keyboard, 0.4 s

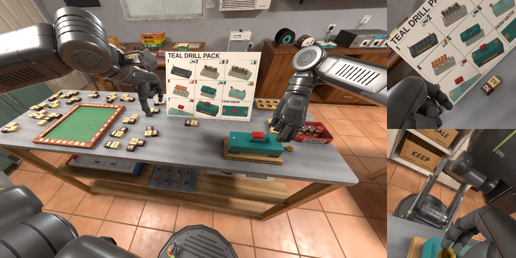R 287 342 282, 0 100 0, -47 0 -88, 16, tips 15 30 124, 24 61 125, 6 61 125, -10 43 55, -22 42 50. L -135 248 345, 0 100 0, -31 0 -95, 39, tips 15 -9 124, 15 -84 125, 7 -43 74, -10 -40 66, -22 -39 60. Base. Head 18 40. Camera 418, -3 73 69, 100 4 0

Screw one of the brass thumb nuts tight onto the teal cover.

R> d1 f7 x15
